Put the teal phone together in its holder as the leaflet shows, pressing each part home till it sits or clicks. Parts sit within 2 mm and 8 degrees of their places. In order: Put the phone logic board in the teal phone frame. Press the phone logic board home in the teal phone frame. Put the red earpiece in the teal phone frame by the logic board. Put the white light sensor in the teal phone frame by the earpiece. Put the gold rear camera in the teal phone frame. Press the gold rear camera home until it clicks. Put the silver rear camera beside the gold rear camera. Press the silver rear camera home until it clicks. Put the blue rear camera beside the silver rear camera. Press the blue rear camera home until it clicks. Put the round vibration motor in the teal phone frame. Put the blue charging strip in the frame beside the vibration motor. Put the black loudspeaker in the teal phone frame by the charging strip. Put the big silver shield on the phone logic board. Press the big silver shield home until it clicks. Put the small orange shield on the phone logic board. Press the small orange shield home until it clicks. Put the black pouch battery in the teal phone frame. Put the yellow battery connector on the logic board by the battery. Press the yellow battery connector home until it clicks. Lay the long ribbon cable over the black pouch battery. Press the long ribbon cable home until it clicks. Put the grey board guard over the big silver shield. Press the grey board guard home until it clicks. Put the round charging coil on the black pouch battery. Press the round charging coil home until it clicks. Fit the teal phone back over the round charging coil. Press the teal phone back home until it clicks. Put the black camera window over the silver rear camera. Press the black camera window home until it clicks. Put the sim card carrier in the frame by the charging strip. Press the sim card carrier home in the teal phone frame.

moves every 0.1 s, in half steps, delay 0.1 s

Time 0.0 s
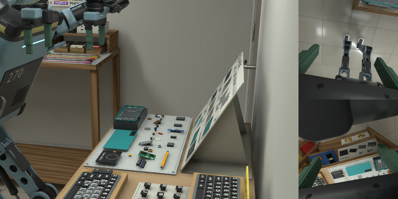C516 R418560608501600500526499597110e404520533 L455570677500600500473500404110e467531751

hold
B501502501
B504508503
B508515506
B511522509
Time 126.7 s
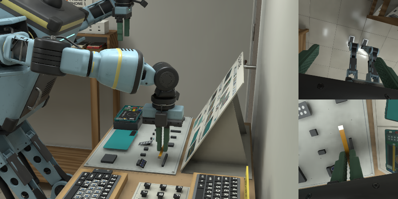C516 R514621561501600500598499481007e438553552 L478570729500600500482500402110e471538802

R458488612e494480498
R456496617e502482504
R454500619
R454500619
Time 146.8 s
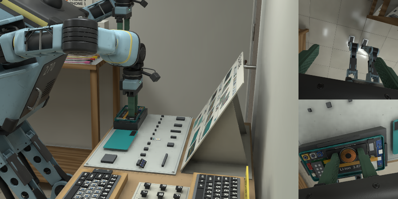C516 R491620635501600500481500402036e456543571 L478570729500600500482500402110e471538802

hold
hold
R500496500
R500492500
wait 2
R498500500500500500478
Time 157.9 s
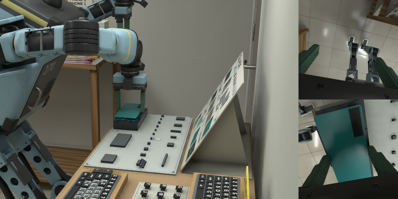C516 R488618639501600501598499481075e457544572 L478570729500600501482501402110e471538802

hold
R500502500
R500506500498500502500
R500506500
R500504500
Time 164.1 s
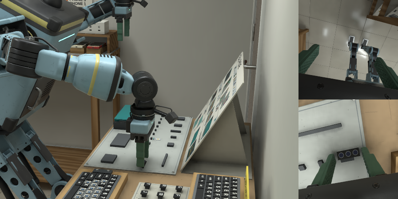C516 R500626549501600501481501402052e426553545 L478570729500600500482500402110e471538802

hold
hold
R500500498500500500487
hold
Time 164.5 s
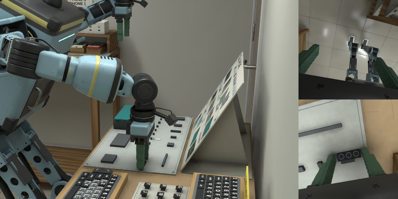C516 R500627549501600501481501402052e426553545 L478570729500600500482500402110e471538802

hold
hold
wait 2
R502494500500500494500
R506486500497500484500
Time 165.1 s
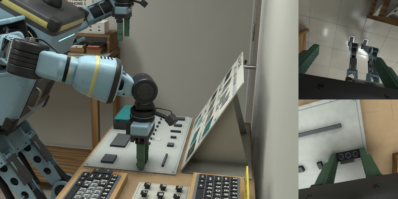C516 R500627549501600501481501402044e426554545 L478570729500600500482500402110e471538802

R512486497492500470500
R516492497492500456500
R518498497491500450500
R516502497491500454500e439510483
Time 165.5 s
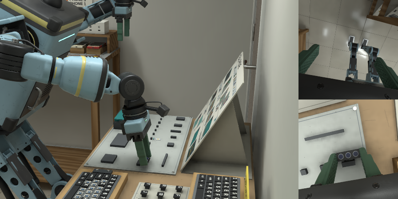C516 R503625548527596495481500402044e416554542 L478570729500600500482500402110e471538802

R512508499494500466500
R508510502497500480500
R502510500
R500508500500500498500
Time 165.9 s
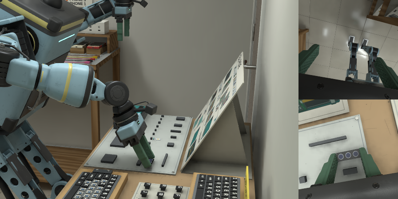C516 R506626548547588492481501402044e408557539 L478570729500600500482500402110e471538802

hold
R500500500500500500510
R500500500500500500508
hold
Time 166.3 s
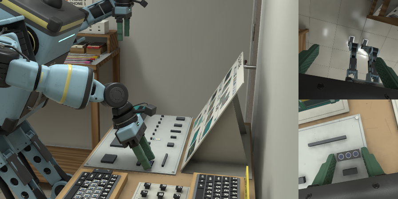C516 R506627548548587492481501402054e407557539 L478570729500600500482500402110e471538802

hold
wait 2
R500492500
R500482500500500504500
R500476500503500516500
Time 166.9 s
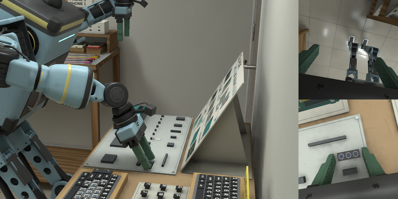C516 R506626548548587492481501402052e407557539 L478570729500600500482500402110e471538802

R500478498506500528500
R500486500508500540500
R500494500509500548500
R500500502508498544500
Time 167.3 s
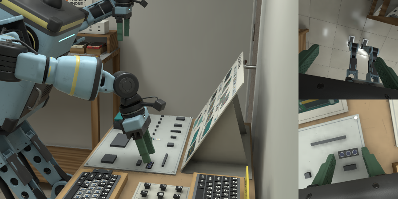C516 R505622548530595495481501402052e415554541 L478570729500600501482501402110e471538802

R500500502506498534500
R498500502503500522500
R498500500503500512500e527490513
R500500500502500506500
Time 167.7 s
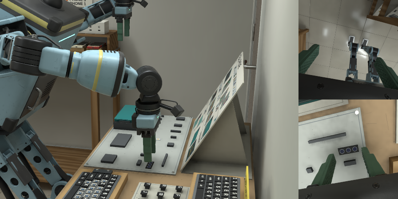C516 R505622548504600500482501402052e428552547 L478570729500600501482501402110e471538802

hold
hold
hold
hold
hold
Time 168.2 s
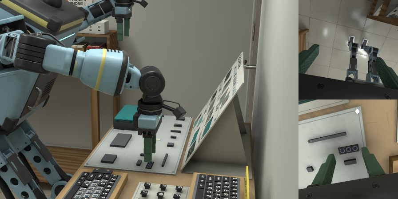C516 R505622548501600501482501402052e430551548 L478570729500600501482500402110e471538802

R500510498500502500500
R500520498498504500500
R500522500
R500520502500502500500
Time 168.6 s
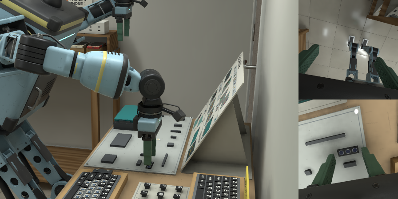C516 R505625548501600500480500402052e430551548 L478570729500600500482500402110e471538802

R500518500
R500514500
R500508500
hold
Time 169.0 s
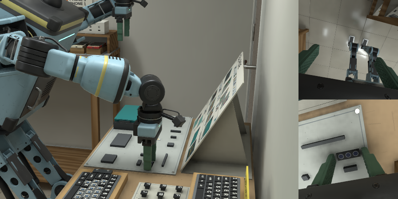C516 R505628548501600500480501402052e431553548 L478570729500600500482500402110e471538802

hold
R500502500500500500487
hold
hold
hold
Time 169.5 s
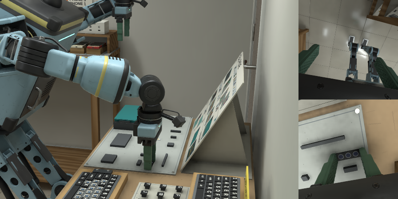C516 R505628548501600500480501402044e431553548 L478570729500600500482500402110e471538802

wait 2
R500490502
R500478506
R499466522
R498458542
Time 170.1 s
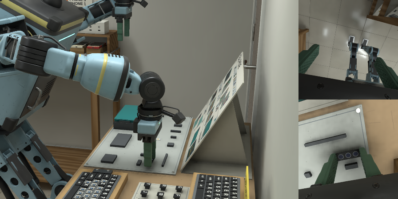C516 R505625549501600500480501402044e431552548 L478570729500600501482500402110e471538802

R496462570
R493472597
R492486611
R492492615e525480519
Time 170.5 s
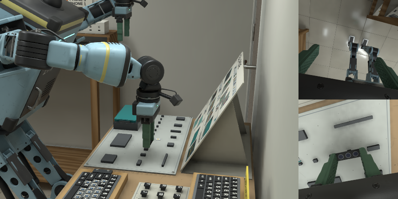C516 R504618567501600500480500402044e430549548 L478570729500600500482500402110e471538802

R492498617
R492500617
R493500619
R490500617e548488537
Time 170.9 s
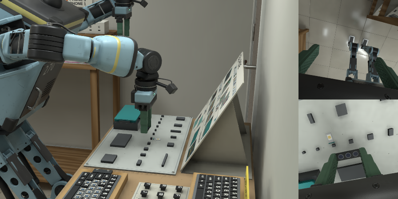C516 R502617593501600500480500402044e437545553 L478570729500600501482501402110e471538802

R492500615500498500500e553484545
R492500617e555486551
R493500619e557488559
R490502617e556490563
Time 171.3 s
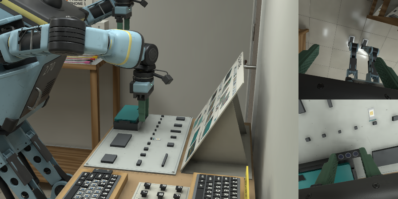C516 R500617619501600500480500402044e448542563 L478570729500600501482501402110e471538802

R492500613
R494500605
R495500586
R496500568
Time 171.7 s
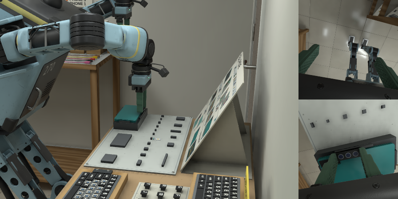C516 R498618643501600500480500402044e460541578 L478570729500600501482501402110e471538802

R496502544
R497502526
R499500512
hold
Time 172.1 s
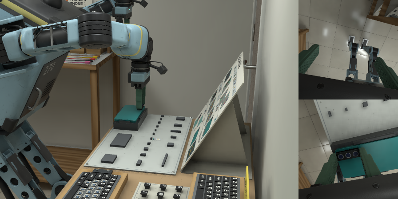C516 R497618651501600500480500402044e465541585 L478570729500600501482501402110e471538802

hold
R500504498
R500506498
R500506500
R500504500
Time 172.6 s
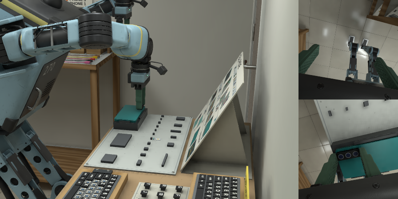C516 R497618651501600500480500402044e465541586 L478570729500600500482500402110e471538802

R500504500
hold
hold
R500500500500500500510
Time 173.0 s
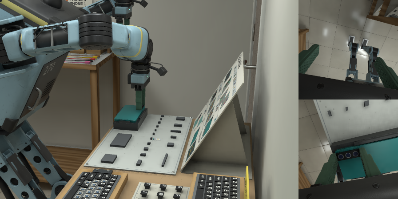C516 R497619651501600500480500402044e465542586 L478570729500600500482500402110e471538802

R500500500500500500505
hold
hold
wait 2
R500494500
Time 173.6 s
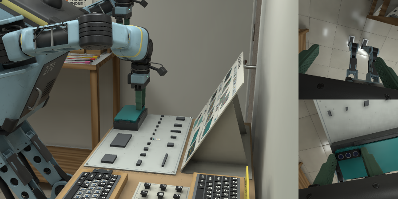C516 R497619651501600500480500402049e465542586 L478570729500600500482500402110e471538802

R500490500
hold
R500500500
R500502500500500500460
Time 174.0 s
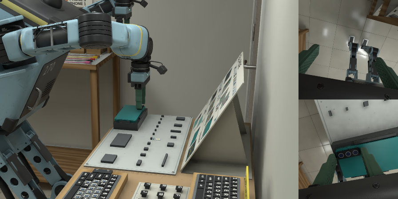C516 R497618651501600500480500402049e465541586 L478570729500600500482500402110e471538802

R500500500500500500460
R500500500500498500460
R500500500500498500469
hold
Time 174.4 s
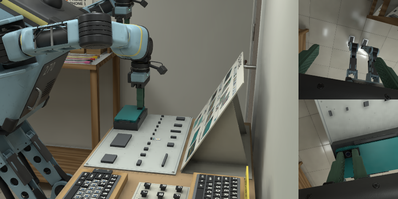C516 R497618651501600500481500402009e465541586 L478570729500600500482500402110e471538802

hold
hold
R500508500
R500514500
R500514500
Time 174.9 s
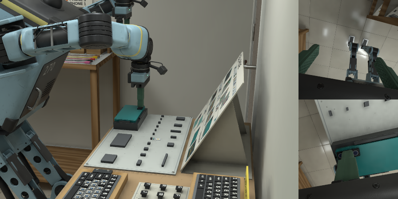C516 R497618651501600500481500402000e465542586 L478570729500600500482500402110e471538802

R500516500
Re502502504
hold
hold
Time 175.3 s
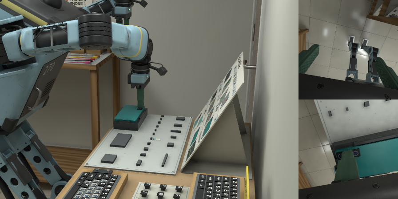C516 R497619651501600500481500402000e465541586 L478570729500600500482501402110e471538802

R500502500
R500492498500498502500
R501486490500482500500
R505488478502460500522
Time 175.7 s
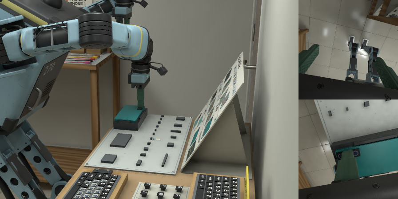C516 R497618651500600500482500402000e465541586 L478570729500600500482500402110e471538802

R506494464502440500500
R510500455500426500500
R509500451500420500500e482506469
R509500451500418502500
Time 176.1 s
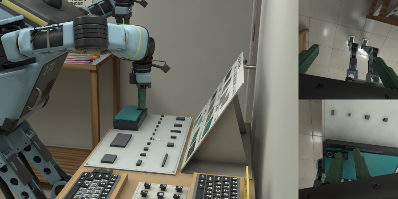C516 R498617645501600501516501401022e462543580 L478570729500600500482500402110e471538802

R509500451500418502500
R509502451500418500500
R509500451500418500500
R509500451500416500500e483504477
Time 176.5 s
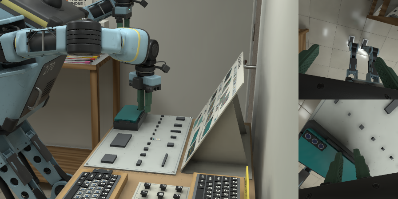C516 R501617633500600501576500436022e458545572 L478570729500600500482500402110e471538802

R509500451500416500500
R509500451500418500500
R509502453500418500500
R509502451500418500500
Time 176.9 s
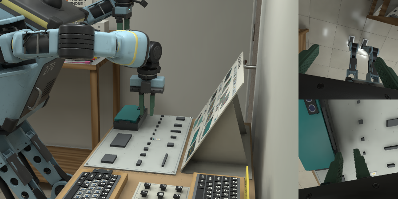C516 R503617622500600500600500493022e453547566 L478570729500600500482500402110e471538802

R509502451500418500500e481506479
R509502451500416500500e481502481
R509504451500416500500
R509504451500418500500
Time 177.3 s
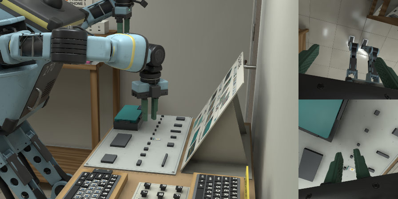C516 R505617612500600500584500554022e449549562 L478570729500600500482500402110e471538802

R509508453500420500500
R510510457500426500500
R508512466500438500500
R504512472500450500500e494502494
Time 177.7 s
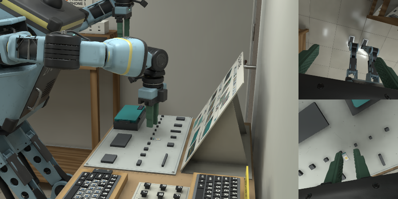C516 R507619601500600500539500592022e446552558 L478570729500600500482500402110e471538802

R503514482500468498500
R501514490500484498500
R500508496500492500500
hold
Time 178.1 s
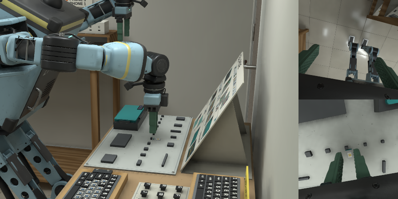C516 R508622597501600500513500599022e444553557 L478570729500600500482500402110e471538802

hold
R500510502
R500520500
R500522500
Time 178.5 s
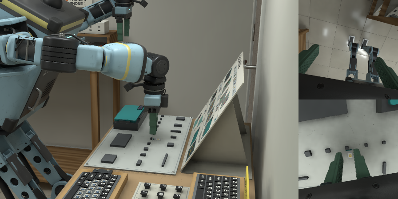C516 R508623597501600500512500599022e444553557 L478570729500600500482500402110e471538802

R500520500
R500516500
R500512500
R500508500
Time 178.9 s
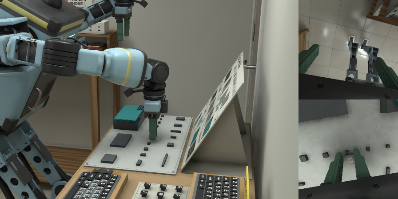C516 R508627597501600500512500599022e445555557 L478570729500600500482500402110e471538802

hold
hold
R500500500500500500478
hold
hold
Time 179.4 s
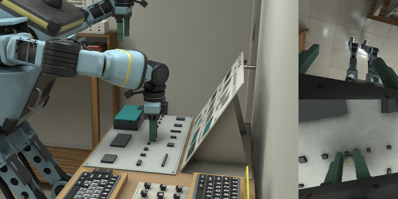C516 R508628597501600500512500599022e445556557 L478570729500600500482500402110e471538802

hold
hold
hold
R500490500
R498480500
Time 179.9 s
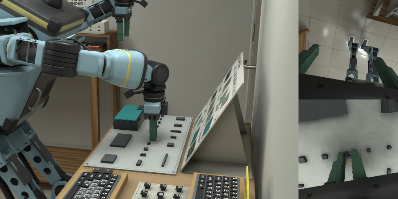C516 R508628597501600500512500599014e445556557 L478570729500600500482500402110e471538802

R492470504
R483464513
R466466530500498500500
R446472545
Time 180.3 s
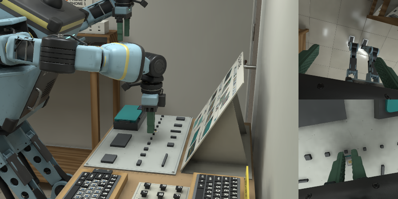C516 R505621599501600500512500599014e443553556 L478570729500600500482500402110e471538802

R429482554500496502500e486480493
R421488560500496502500
R419496565500496500500
R417502563500496502500
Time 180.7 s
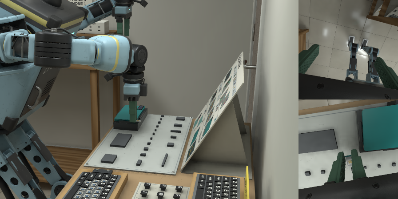C516 R489617611501600500509500600014e440549554 L478570729500600500482501402110e471537802

R421498560502496502500
R427500558502496502500e513492509
R439506549500496500500
R454510535
